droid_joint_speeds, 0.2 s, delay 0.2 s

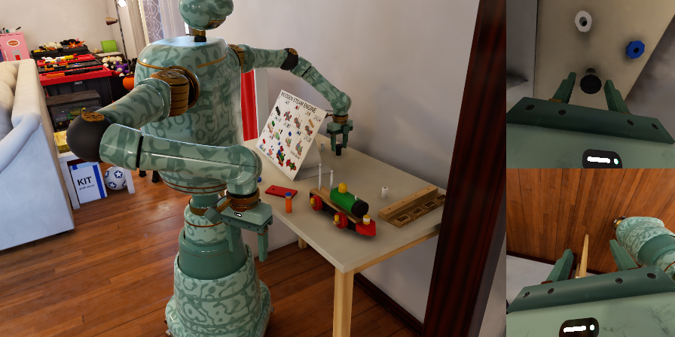R joints 82 95 -94 118 -123 88 -76, 320 -467 181, 0 0 -100, -96 26 0, 68. L joints 85 62 -122 71 116 -58 157, 440 511 39, 0 0 -100, 71 71 0, 53. Torso joints 375. Base. Camera 561 -1125 711, -28 86 -43, 96 28 -6

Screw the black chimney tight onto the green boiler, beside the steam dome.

[0.00, 0.00, 0.00, 0.00, 0.00, 0.00, 0.00, 0.38, -0.01, -0.01, 0.01, -0.02, 0.01, -0.01, -0.01, 0.78, 0.000, 0.000, 0.000, 0.00]
